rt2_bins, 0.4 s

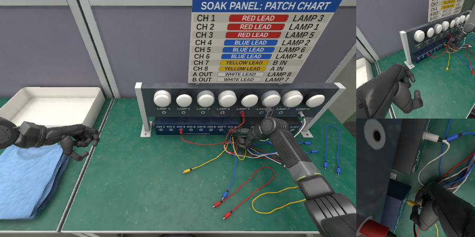R 560 -255 839, 41 80 -43, -1 -47 -88, 0, tips 18 36 106, 19 57 108, 7 44 63, -10 43 56, -22 42 51. L 352 275 1027, -21 -46 -86, -95 32 6, 13, tips 17 -27 106, 18 -66 108, 6 -43 75, -10 -40 66, -22 -39 60. Base. Head 0 47. Camera 71 1 1485, 68 0 -73, 0 -100 0

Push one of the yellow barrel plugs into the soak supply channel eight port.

0 132 128 129 128 128 128 255 128 128 128 128 128 128 128 128 128 128 128 128 128 128 128 127 128 128 128 128 128 221 128 128 128 128 128 128 128 128 128 128 128 128 128 128 128 128 128 128 128 128
